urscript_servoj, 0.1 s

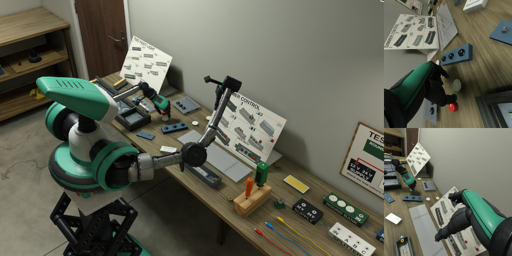R joints 89 28 -31 62 79 -94 -9, 603 -175 1267, -5 27 -96, 76 64 14, 96, tips 15 -12 123, 21 106 124, 4 106 125, -13 107 122, -28 104 102. L joints 51 38 -33 69 77 -68 -75, 627 262 926, 33 8 -94, -25 97 0, 32, tips 15 -14 125, 15 -79 125, 6 -44 74, -10 -40 66, -21 -39 60. Torso joints 301. Base. Camera -459 -1142 2232, 53 57 -62, 74 -67 2
servoj([1.5493, 0.4915, -0.5456, 1.0778, 1.3747, -1.6472, -0.1570]) # right
rq_move(0) # right
set_thumb([0.015, -0.012, 0.123]) # right
set_index([0.021, 0.106, 0.124]) # right
set_middle([0.004, 0.106, 0.125]) # right
set_ring([-0.013, 0.107, 0.122]) # right
set_little([-0.028, 0.104, 0.102]) # right
servoj([0.8935, 0.6584, -0.5710, 1.2016, 1.3417, -1.1943, -1.3021]) # left
rq_move(170) # left
set_thumb([0.015, -0.014, 0.125]) # left
set_index([0.015, -0.079, 0.125]) # left
set_middle([0.006, -0.044, 0.074]) # left
set_ring([-0.010, -0.040, 0.066]) # left
set_little([-0.021, -0.039, 0.060]) # left
set_torso([0.301])
set_base([0.000, 0.000, 0.0000])

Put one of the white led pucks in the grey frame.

servoj([1.5491, 0.4919, -0.5454, 1.0788, 1.3749, -1.6475, -0.1565]) # right
servoj([0.8629, 0.6390, -0.5728, 1.1635, 1.3384, -1.1518, -1.3470]) # left
rq_move(169) # left
set_index([0.014, -0.079, 0.126]) # left
set_middle([0.006, -0.044, 0.075]) # left
set_little([-0.021, -0.039, 0.059]) # left
set_base([0.000, 0.000, -0.0001])
